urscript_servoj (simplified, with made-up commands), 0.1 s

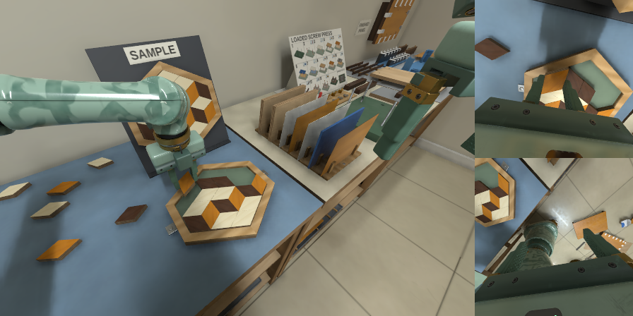R joints 151 59 -94 121 -103 136 -164, 379 -256 280, 0 0 -100, 0 -100 0, 110. L joints 121 27 -106 98 130 -95 128, 532 105 65, 0 1 -100, 50 -87 -1, 37. Torso joints 183. Base. Camera 222 -6 420, 73 -5 -68, -7 -100 0
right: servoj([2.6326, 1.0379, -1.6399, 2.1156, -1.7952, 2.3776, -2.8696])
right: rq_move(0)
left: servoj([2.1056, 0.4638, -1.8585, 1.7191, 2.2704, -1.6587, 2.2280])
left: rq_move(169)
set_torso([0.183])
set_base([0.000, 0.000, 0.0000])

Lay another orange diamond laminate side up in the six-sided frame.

right: servoj([2.6322, 1.0375, -1.6388, 2.1157, -1.7942, 2.3771, -2.8683])
left: servoj([2.1000, 0.4338, -1.8668, 1.7125, 2.2610, -1.6383, 2.2754])
left: rq_move(255)
set_base([0.000, 0.000, 0.0004])
